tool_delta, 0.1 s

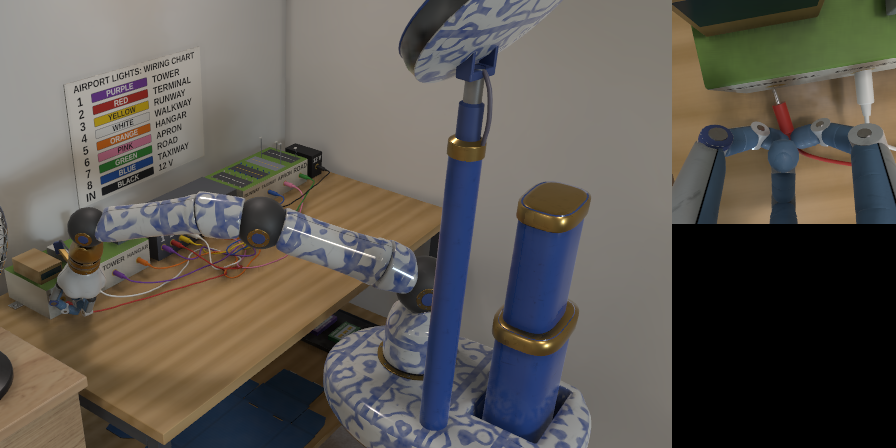R -498 942 1365, -25 94 24, 94 18 29, 10, tips 0 -4 131, 11 9 131, 18 -11 95. Base. Camera 960, 2 46 89, 100 -4 0

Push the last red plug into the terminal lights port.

R503496500502501498490t500504497i497496498m500500500
